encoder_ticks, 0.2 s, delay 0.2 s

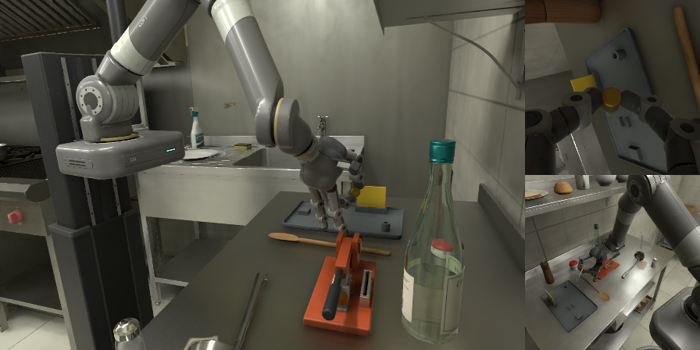R joints -16 43 -21 109 71 69 24, 651 182 138, 27 71 -65, -28 -59 -76, 14, tips 0 -21 175, 30 96 176, 0 17 177, -30 101 174. Torso joints 883. Camera 902 -577 389, -53 81 -25, 84 53 -5
1870,2537,1805,3286,2861,2828,2322,14,0,-21,175,30,96,176,0,17,177,-30,101,174,883

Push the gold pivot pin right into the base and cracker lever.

1849,2528,1748,3346,2898,2840,2653,0,0,3,164,30,96,176,0,-21,156,-30,107,170,885
